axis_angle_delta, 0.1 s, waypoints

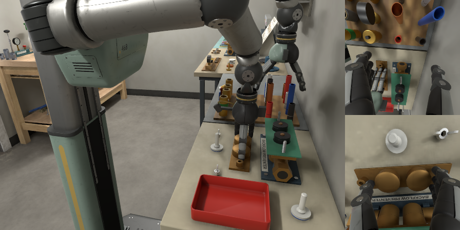R 475 19 28, 0 1 -100, 0 100 1, 126, tips 0 -74 145, 23 71 146, 0 75 146, -23 71 147. L 581 208 164, -2 0 -100, 100 0 -2, 126, tips 0 76 145, 23 -75 146, 0 -74 147, -23 -75 146. Base. Camera 483 -725 468, -28 86 -42, 96 28 -5

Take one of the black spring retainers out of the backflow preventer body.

right position: -0.1 0.0 0.0; rotation: 0.08 0.83 -0.55 0.3; index: 0.0 0.1 0.0; middle: 0.0 -0.2 0.1; ring: 0.0 0.0 0.0
left position: 0.0 0.0 0.0; rotation: -0.19 0.98 -0.02 0.3; thumb: 0.0 -0.1 0.0; index: 0.0 0.0 0.0; middle: 0.0 0.0 0.0; ring: 0.0 0.0 0.0
base: 0.1 0.1 0.0
